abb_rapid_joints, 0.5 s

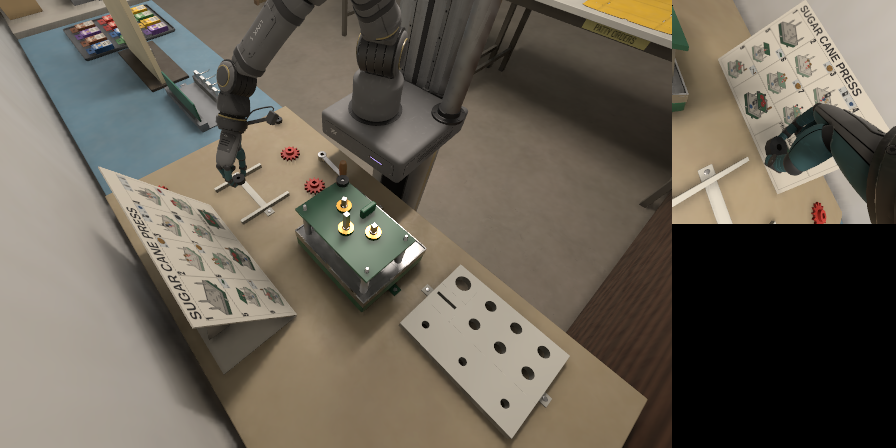R joints -22 26 -45 121 -96 -39 73, 478 -60 167, 0 0 -100, 93 38 0, 14, tips 13 19 104, 13 55 105, 5 38 53. Torso joints 576. Base. Camera 654 456 718, -38 -40 -83, -71 70 -1
MoveAbsJ [-22.3,26.3,-45.4,120.9,-95.7,-39.5,72.8], vmax, fine, tool0;
g_MoveTo 14.4;
Set_thumb [12.9,19.3,104.4];
Set_index [13.4,54.8,105.2];
Set_middle [5.4,37.7,52.5];
Set_torso [575.5];
Set_base [0.0,0.0,0.0];

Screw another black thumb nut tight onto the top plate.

MoveAbsJ [-42.0,7.4,-41.8,130.2,-114.1,-30.7,85.3], vmax, fine, tool0;
g_MoveTo 0.5;
Set_thumb [14.6,33.1,101.3];
Set_index [14.8,42.2,102.0];
Set_middle [5.5,37.7,52.4];
Set_base [0.1,-0.2,0.0];
